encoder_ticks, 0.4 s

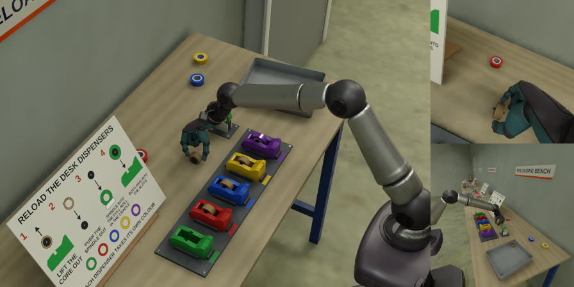R joints 8 45 9 67 13 44 -2, 705 53 32, -19 31 -93, 98 0 -20, 28, tips 15 17 125, 15 76 126, 6 44 74, -10 40 65, -22 39 59. Torso joints 565. Base. Camera -3 1179 1440, 35 -61 -72, -87 -50 0
2135,2555,2153,2809,2194,2544,2025,28,15,17,125,15,76,126,6,44,74,-10,40,65,-22,39,59,565,0,0,2048

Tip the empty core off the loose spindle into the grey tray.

2097,2542,2124,2821,2156,2524,2041,28,15,17,125,14,76,126,6,44,74,-10,40,66,-22,39,60,565,0,0,2048
